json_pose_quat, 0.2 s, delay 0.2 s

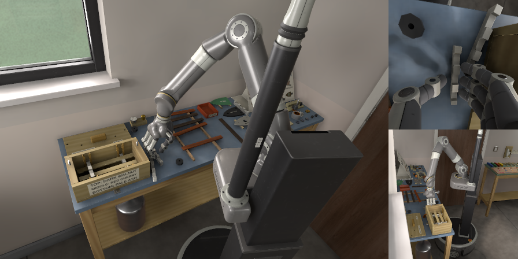R 337 394 37, -7 14 -99, -40 90 16, 26, tips 0 -26 176, 30 23 178, 0 23 178, -30 23 178. Base. Camera -500 416 866, 75 -17 -63, -13 -99 11
{"arm": {"position": [0.337, 0.394, 0.037], "rotation": [0.019, 0.209, -0.975, -0.075], "gripper": 0.026, "thumb": [0.000, -0.026, 0.176], "index": [0.030, 0.023, 0.178], "middle": [0.000, 0.023, 0.178], "ring": [-0.030, 0.023, 0.178]}, "base": [0.000, 0.000, 0.000]}

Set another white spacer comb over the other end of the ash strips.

{"arm": {"position": [0.337, 0.395, 0.027], "rotation": [0.018, 0.209, -0.975, -0.076], "thumb": [0.000, -0.025, 0.176], "middle": [0.000, 0.024, 0.178], "ring": [-0.030, 0.024, 0.178]}}
